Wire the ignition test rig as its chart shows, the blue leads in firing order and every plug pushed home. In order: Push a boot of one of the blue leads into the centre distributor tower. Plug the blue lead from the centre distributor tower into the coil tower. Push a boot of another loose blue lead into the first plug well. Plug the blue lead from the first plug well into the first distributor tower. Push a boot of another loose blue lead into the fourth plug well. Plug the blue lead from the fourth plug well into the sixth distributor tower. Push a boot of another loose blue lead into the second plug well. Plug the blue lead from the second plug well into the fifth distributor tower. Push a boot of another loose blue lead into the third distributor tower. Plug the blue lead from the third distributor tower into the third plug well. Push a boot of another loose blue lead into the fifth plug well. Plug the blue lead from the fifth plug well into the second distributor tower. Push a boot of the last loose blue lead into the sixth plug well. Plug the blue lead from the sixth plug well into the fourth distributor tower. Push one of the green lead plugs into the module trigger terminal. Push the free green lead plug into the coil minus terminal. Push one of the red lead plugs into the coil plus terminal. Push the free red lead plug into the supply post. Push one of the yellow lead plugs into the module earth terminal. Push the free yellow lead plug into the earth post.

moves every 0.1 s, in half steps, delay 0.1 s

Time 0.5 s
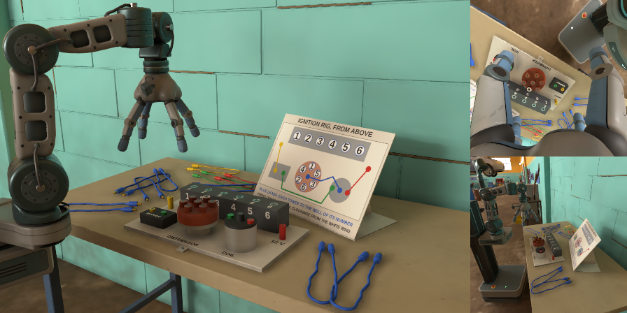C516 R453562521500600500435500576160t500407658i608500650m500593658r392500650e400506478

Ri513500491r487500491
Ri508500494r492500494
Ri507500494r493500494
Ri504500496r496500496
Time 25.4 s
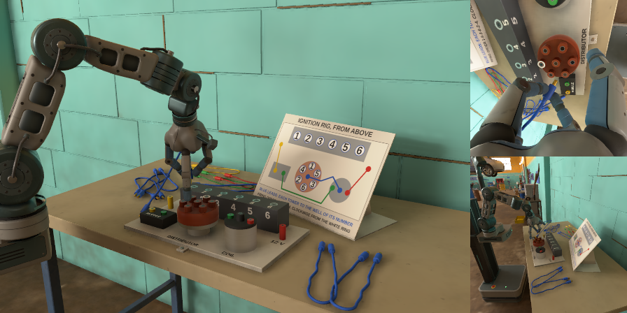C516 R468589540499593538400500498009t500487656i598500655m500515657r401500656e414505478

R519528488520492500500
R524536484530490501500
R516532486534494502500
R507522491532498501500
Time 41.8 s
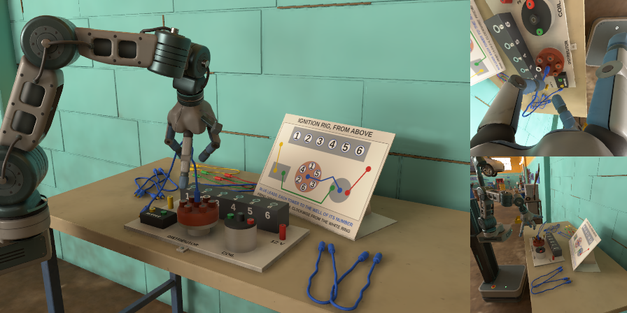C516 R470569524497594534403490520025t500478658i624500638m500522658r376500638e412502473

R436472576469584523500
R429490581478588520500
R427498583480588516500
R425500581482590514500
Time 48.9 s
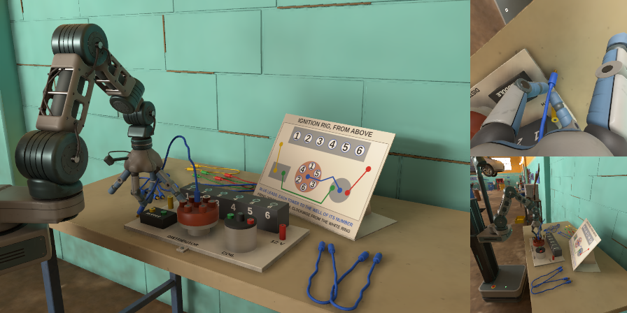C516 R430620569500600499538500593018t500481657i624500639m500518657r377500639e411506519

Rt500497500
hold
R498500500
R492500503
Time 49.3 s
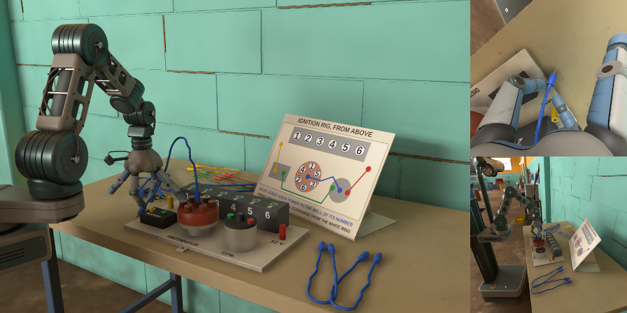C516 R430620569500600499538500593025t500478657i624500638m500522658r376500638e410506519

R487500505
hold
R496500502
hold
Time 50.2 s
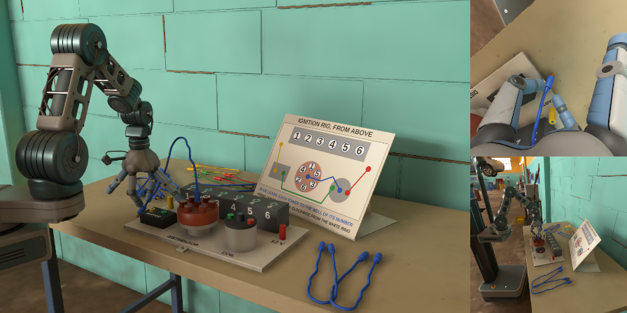C516 R428620569500600499537500593025t500478657i624500638m500522658r376500638e410506520

R490522497502494500500
R496522498
R500522500
R500518500
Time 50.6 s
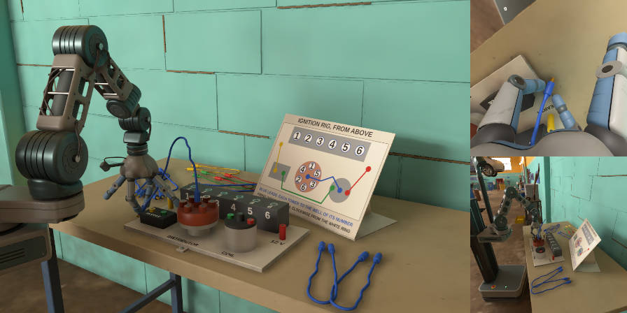C516 R427625569500600500534500594025t500478657i624500638m500522658r376500638e410507522

R500510500
hold
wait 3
Rt500504501m500494500
hold
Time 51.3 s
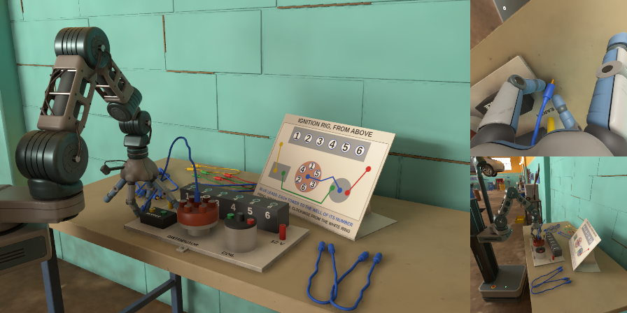C516 R427626569500600500534500594025t500478657i624500638m500522658r376500638e411508523

Rt500505500
Rt500506500m500494500
Rt500506500m500494500
Rt500501499m500498499
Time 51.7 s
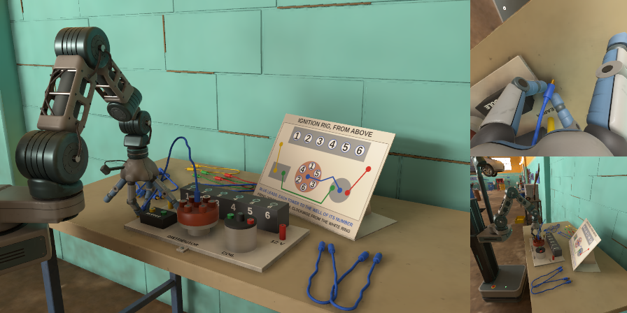C516 R427626569500600500534500594013t500484658i624500638m500516658r376500638e411508523

Rt500506496i499500501m500490494r502500502
Rt500511493i496500504m500482489r507500506
Rt500515491i493500506m500477485
Ri493500506m500478487r507500506
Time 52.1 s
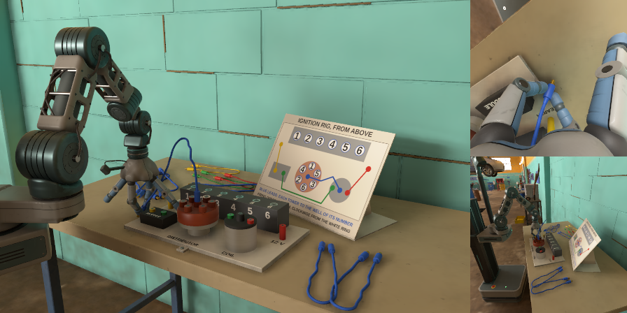C516 R427626569500600500534500594010t500485657i622500640m500514657r379500641e411508523

R500492500i493500506r507500505
R500478500t500514493i493500505r507500505
R498470500i493500505r507500505
R500466500r507500505
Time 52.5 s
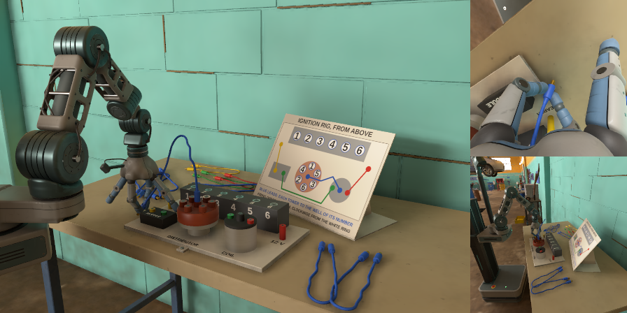C516 R427623569500600500534500594010t500486657i613500647m500514657r387500647e410506521

R500474500i493500504r507500505
R500486500r507500504
Ri494500503
Ri494500503
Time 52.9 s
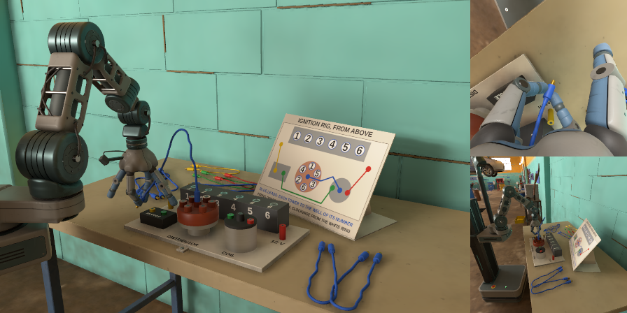C516 R427619569500600500534500594010t500485657i606500652m500514657r395500653e409505519

Ri494500503r504500502
Ri494500503r504500502
hold
Rr503500501
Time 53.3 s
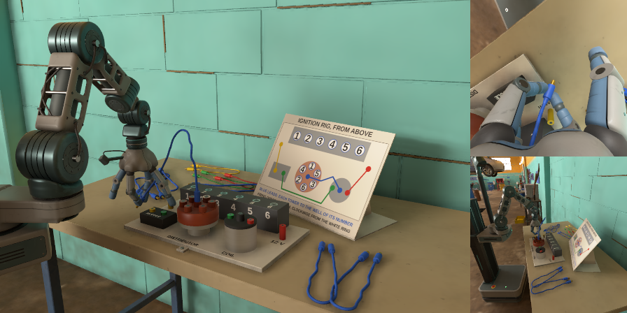C516 R427619569500600500534500594010t500485657i599500655m500514657r399500655e409505519

hold
R500492500t500517490m500474483r502500501
R500476500500498500500t500518489m500473482
R502448500500492500500m500472482
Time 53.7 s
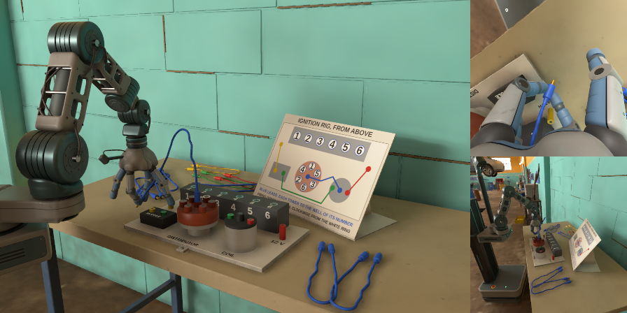C516 R427617569500600500534500594009t500486657i598500655m500514657r402500656e408504517

R502420498500488500500
R515400490502480500500
R537394472506466499500
R566414451510452497500
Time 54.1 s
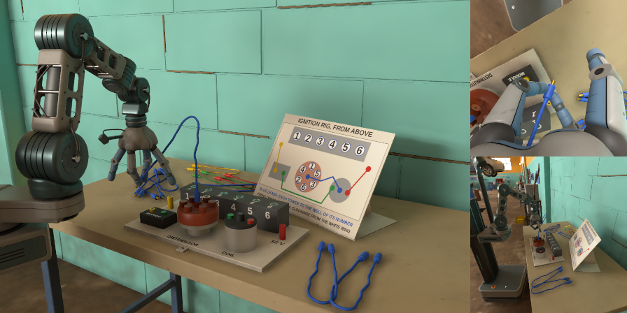C516 R431597567501600503518497598009t500486656i598500655m500514657r403500656e405500505

R590450429515442495500
R605480419517438492500
R609496415517438490500
R607500415518440486500
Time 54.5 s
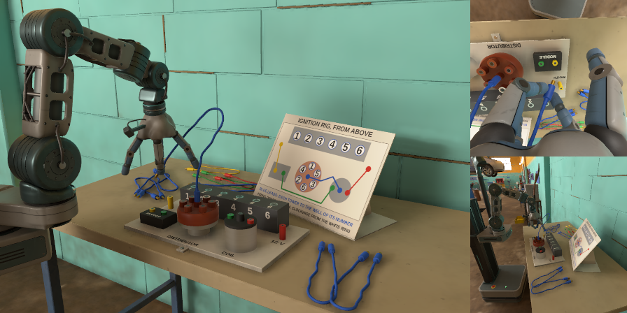C516 R451590551502599516474485595009t500486656i598500655m500514657r403500656e406499490

R607500417520440484500
R607500417518440482500
R609500417518440478500e549522453
R609500417519442476500
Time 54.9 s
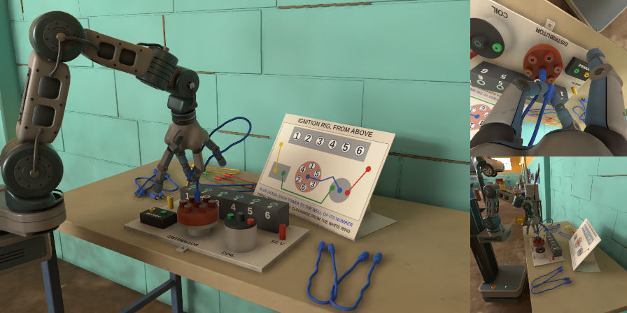C516 R474590534504595530433480572009t500486656i598500655m500514657r403500656e414502481

R609500415519444474500
R605506419519448474500
R590514429523454474500
R564524448527468477500
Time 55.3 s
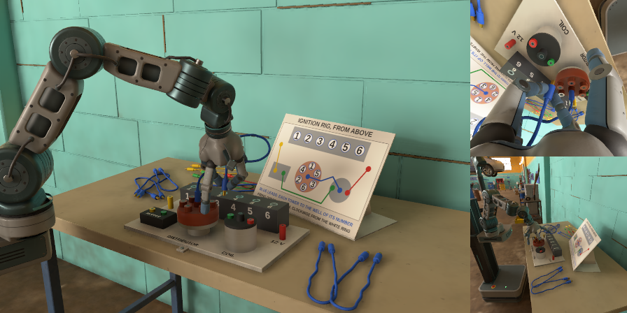C516 R494591519506590543410486541009t500486656i598500655m500514657r403500656e425508473

R533534473530486485500
R509530493525496493500
R500514500
hold
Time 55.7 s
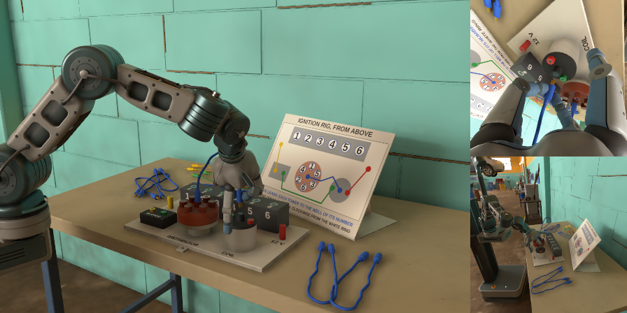C516 R500596514509580560405489529009t500486656i598500656m500514657r402500656e435517463

R498500502500502500500
hold
hold
hold
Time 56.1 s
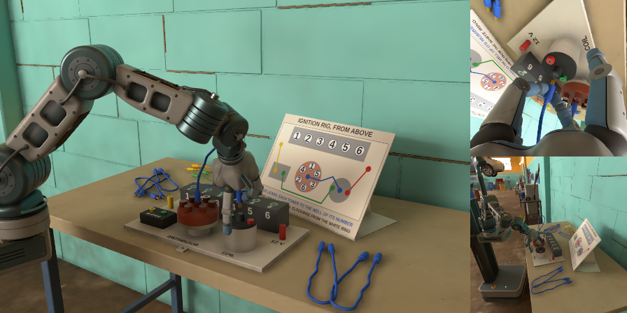C516 R500596514510580560405489529009t500486656i598500656m500515657r402500656e434516463

hold
hold
hold
hold
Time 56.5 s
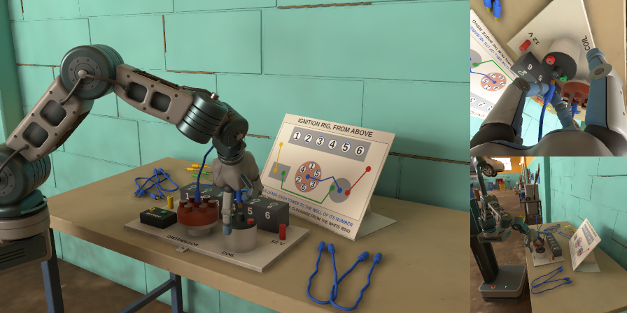C516 R500597514510580560405489530009t500486656i598500656m500515657r402500656e434516463

hold
hold
hold
hold
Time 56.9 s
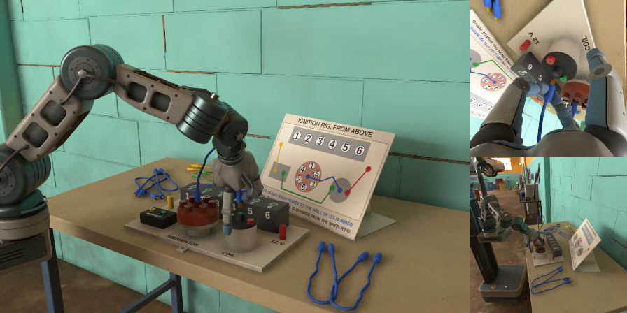C516 R500597514509580560405489530009t500486656i598500656m500515657r402500656e434516463

hold
hold
hold
hold
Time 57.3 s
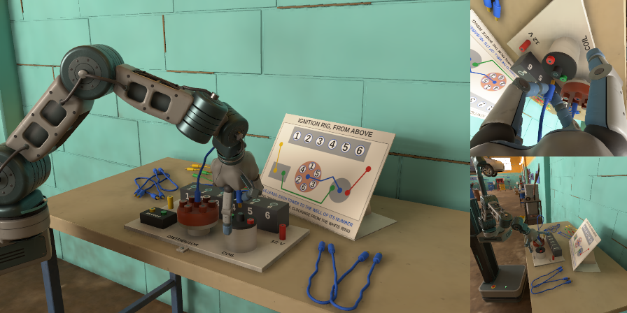C516 R500597514509580560405489530009t500486656i598500656m500515657r402500656e434516463

hold
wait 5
R502508502486502497500
R502516502472504495500
R499516506474502495500
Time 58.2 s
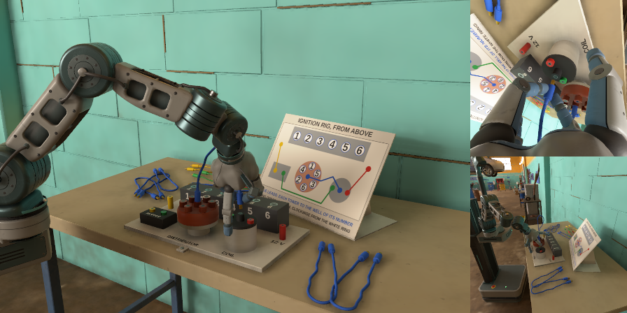C516 R500598514512585552405494532009t500486656i598500656m500515657r402500656e432514466

R500514502486502497500
R500514498494500499500
R500512500
R500510502
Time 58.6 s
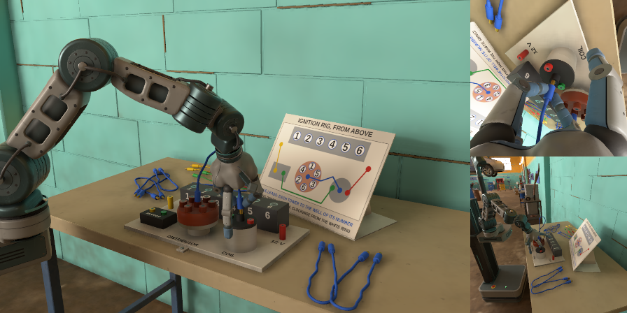C516 R500601514513588546405497532009t500487656i598500656m500515657r402500656e431513469

R500510500
hold
hold
hold
hold
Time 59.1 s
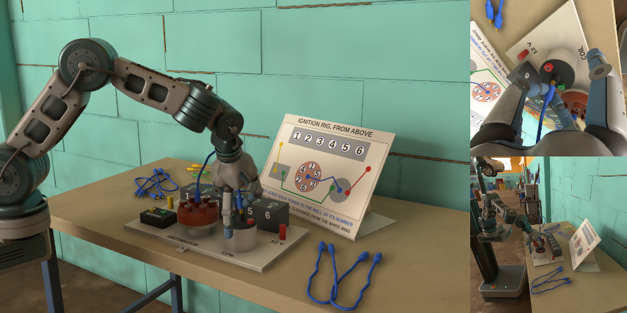C516 R500601514513588546405497532009t500487656i598500656m500515657r402500656e431513469

hold
R500506500
hold
hold
R502502500
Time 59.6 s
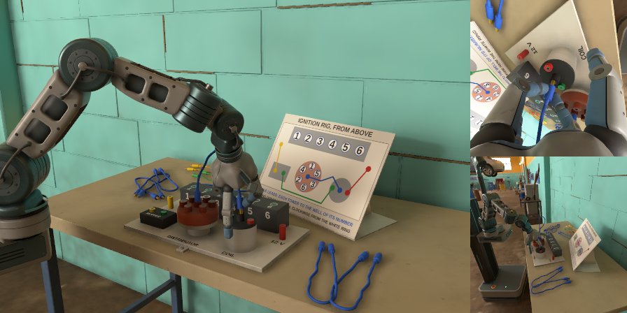C516 R500601514513588546405497532009t500487656i598500656m500515657r402500656e431513469

hold
hold
R498500498
hold
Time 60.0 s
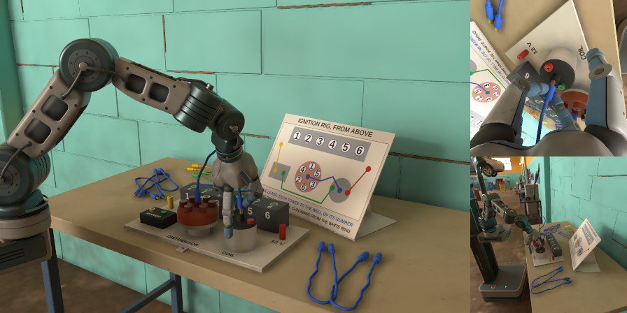C516 R500601514513588546405497532009t500487656i598500656m500515657r402500656e431513469

R500504500
hold
R500506500
Rt500517491m500471481
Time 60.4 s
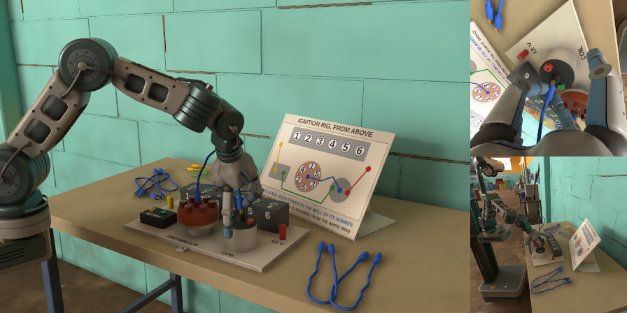C516 R500601514513588546405497532009t500487656i598500656m500515657r402500656e431513469

hold
R498502500
hold
R498502504
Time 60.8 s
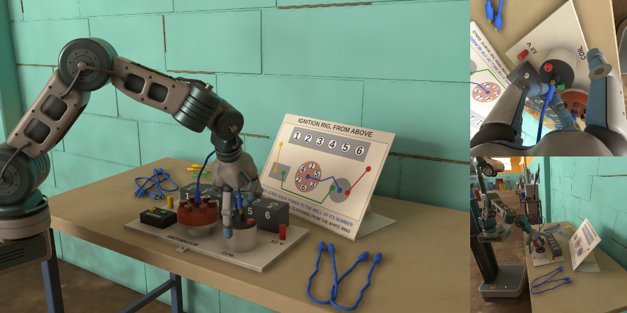C516 R500601514513588546405497532009t500486656i598500656m500515657r402500656e431513469

R499500506
R498502504
R500504502
R500504500
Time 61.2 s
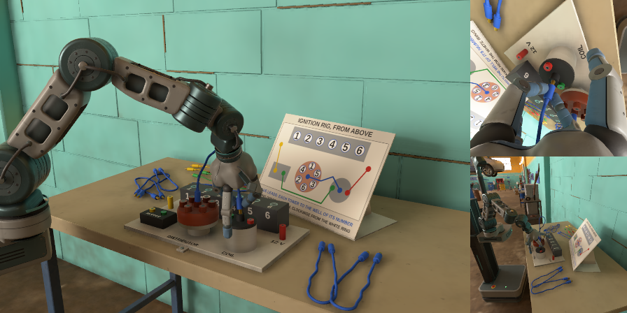C516 R500601515513588546405497532009t500486656i598500656m500515657r402500656e431513469

R500506500
hold
R500506498
hold
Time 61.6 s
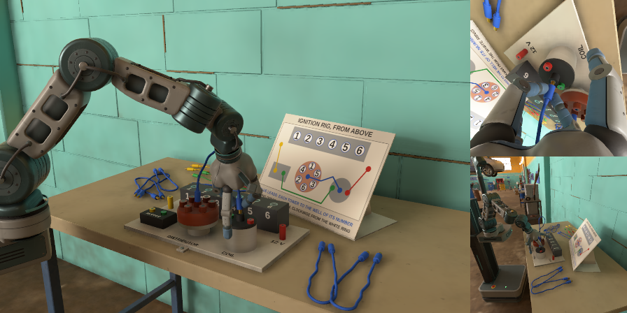C516 R500601515513588546405497532009t500487656i598500656m500515657r402500656e431513469

R500508500
hold
R498508500
hold
R500510498500502502500
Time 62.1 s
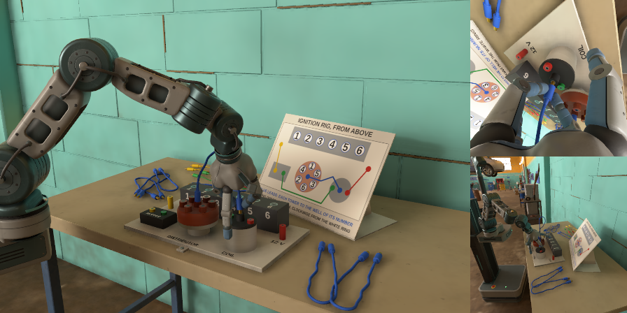C516 R500602515513588546405497532009t500487656i598500656m500515657r402500656e431513469

R500508500
R498506500500500502500
R498504500
hold
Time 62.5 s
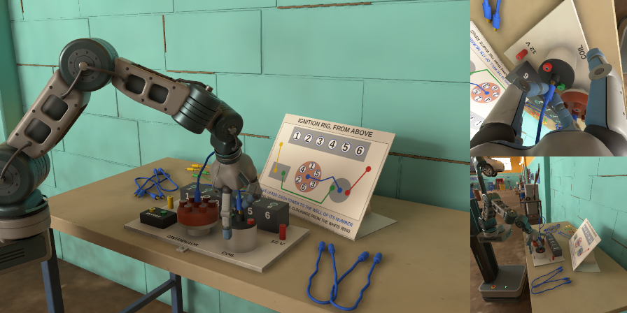C516 R500602515513588546405497532009t500486656i598500656m500515657r402500656e431513469

R498502502
R500500504
R500502504
R502500502
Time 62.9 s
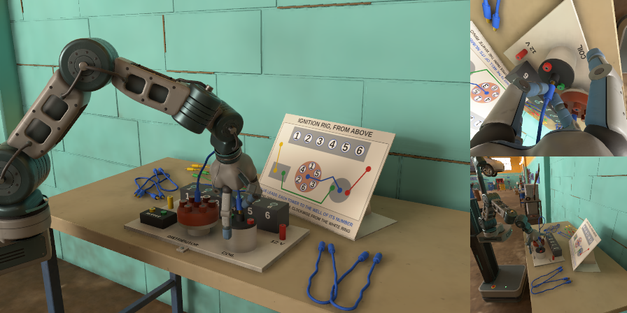C516 R500601515513588546406497533009t500486656i598500656m500515657r402500656e431513469

R500500500
R500502500
R500504500
R500506500
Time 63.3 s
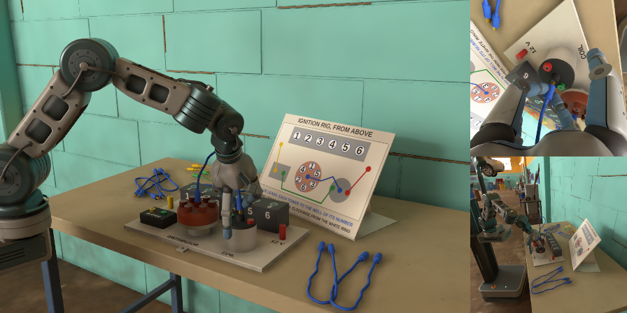C516 R500602515513588546405497532009t500486656i598500656m500515657r402500656e432513469

hold
R502506500
hold
R498502496
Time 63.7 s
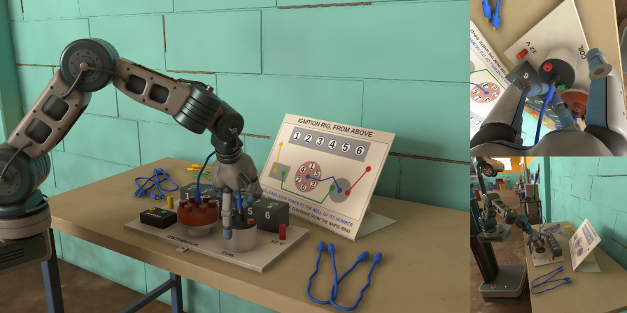C516 R500602515513588546405497532009t500487656i598500656m500515657r402500656e432514469

hold
hold
R498502498
hold
